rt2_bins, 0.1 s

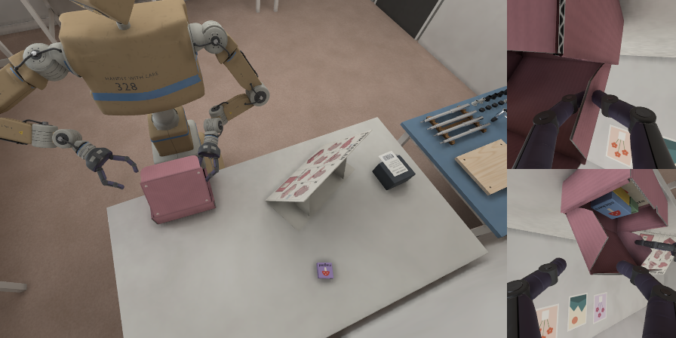R 368 -143 192, 62 65 -45, -72 69 0, 60, tips 0 -39 146, 0 38 147. L 407 128 118, 91 -36 -21, 34 93 -13, 0, tips 0 8 145, 0 -7 147. Base. Camera 892 170 1023, -46 15 -88, 28 96 2

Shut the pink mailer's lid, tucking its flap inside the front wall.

0 129 130 134 122 132 139 133 128 128 128 128 128 128 128 128 128 128 128 128 255 128 128 128 128 128 128 128 128 128
